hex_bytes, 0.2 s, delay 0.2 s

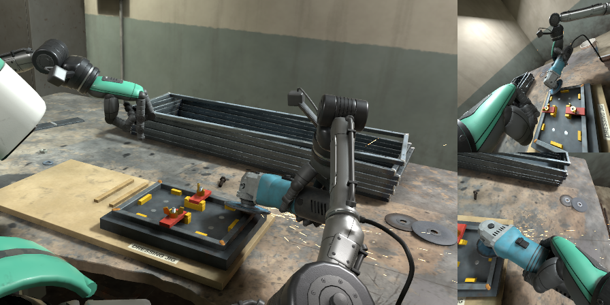R 144 371 707, -52 85 -6, 64 43 63, 28, tips 22 29 122, 19 78 124, 4 65 124, -12 64 120, -27 68 109. L -159 285 832, 34 94 5, -92 34 -18, 0, tips 21 -44 80, 18 -45 124, 6 -44 74, -10 -40 66, -23 -38 60. Base. Camera 500, 2 35 94, 100 -7 0

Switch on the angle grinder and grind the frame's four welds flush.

80280B7FC800800800DCD800800800800800800800800800800800800800800800800800800800800800FFF800800800800800800800800800800800800800800800800800800
